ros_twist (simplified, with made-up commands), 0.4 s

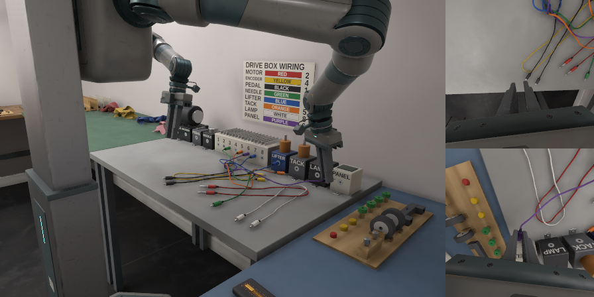R 559 -417 79, 22 -8 -97, 37 93 0, 12. L 319 115 156, -23 -3 -97, 13 -99 0, 22. Base. Camera -338 -924 460, 64 72 -28, 75 -66 0

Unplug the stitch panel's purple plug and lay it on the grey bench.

right_twist: {linear: {x: -0.189, y: 0.009, z: 0.105}, angular: {x: 0.01, y: 0.00, z: -1.82}}
right_gripper: {position: 0.000}
left_twist: {linear: {x: -0.001, y: 0.000, z: 0.000}, angular: {x: 0.00, y: 0.00, z: 0.00}}
left_gripper: {position: 0.022}
cmd_vel: {linear: {x: 0.000, y: 0.000}, angular: {z: 0.000}}
